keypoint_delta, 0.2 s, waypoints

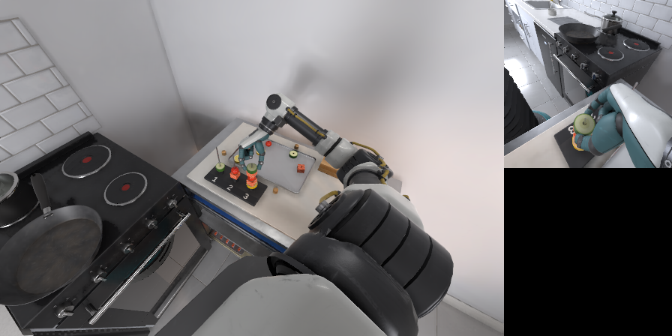R -5 523 436, 2 87 -49, -100 0 -5, 23, tips 15 18 124, 15 68 126, 7 44 67, -10 41 59, -22 41 54. Base. Head -43 50. Camera 688, 0 77 63, 100 0 0

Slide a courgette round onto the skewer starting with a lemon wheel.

R501496501504499499495499499t500497500i500503500m500500500r500500500l501500500 B500500500
